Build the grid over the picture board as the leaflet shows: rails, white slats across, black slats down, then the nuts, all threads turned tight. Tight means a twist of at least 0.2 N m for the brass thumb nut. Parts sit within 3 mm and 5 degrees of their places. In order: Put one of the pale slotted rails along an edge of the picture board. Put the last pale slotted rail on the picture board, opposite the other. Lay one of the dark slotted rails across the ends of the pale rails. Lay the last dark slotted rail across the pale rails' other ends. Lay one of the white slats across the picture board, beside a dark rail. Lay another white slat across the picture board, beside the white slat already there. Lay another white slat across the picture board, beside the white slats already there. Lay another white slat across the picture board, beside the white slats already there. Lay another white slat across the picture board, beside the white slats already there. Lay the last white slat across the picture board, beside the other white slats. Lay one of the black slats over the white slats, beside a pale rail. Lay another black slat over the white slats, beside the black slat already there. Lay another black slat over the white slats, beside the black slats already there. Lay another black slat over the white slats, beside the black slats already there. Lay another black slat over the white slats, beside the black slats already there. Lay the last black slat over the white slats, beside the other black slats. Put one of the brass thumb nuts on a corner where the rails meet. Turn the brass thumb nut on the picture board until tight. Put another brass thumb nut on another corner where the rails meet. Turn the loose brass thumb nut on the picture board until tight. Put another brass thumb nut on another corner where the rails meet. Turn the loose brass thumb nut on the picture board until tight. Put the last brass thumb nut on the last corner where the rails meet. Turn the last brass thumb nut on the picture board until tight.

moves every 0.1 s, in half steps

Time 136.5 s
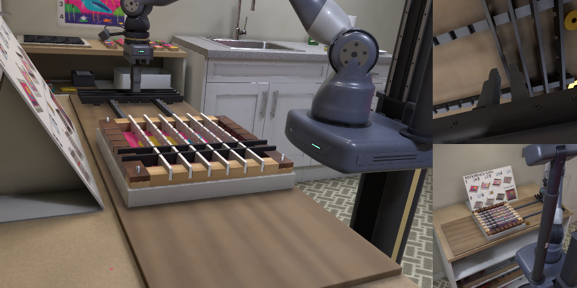C520 R449569542500600500462500592016e519465525

R500516500
R502524499
R502530499
R502520499
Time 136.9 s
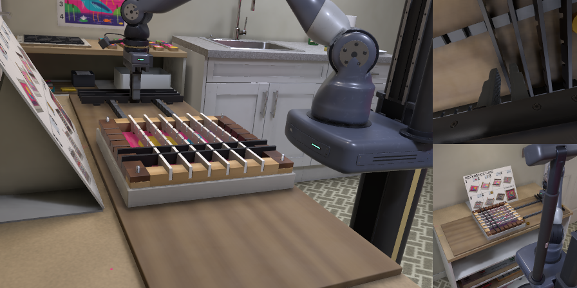C520 R448575541499600500462500592016e517467525

R502506499
R502500501
hold
hold
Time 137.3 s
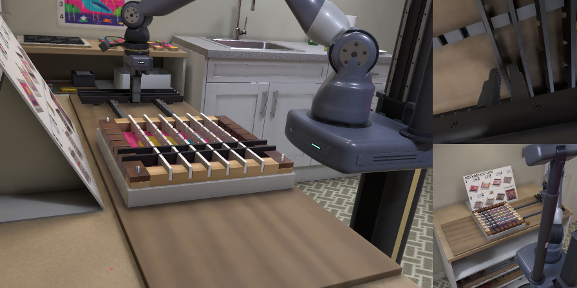C520 R449576542499600500462500592016e517468525

R500498500500500500484
hold
R502498499
hold
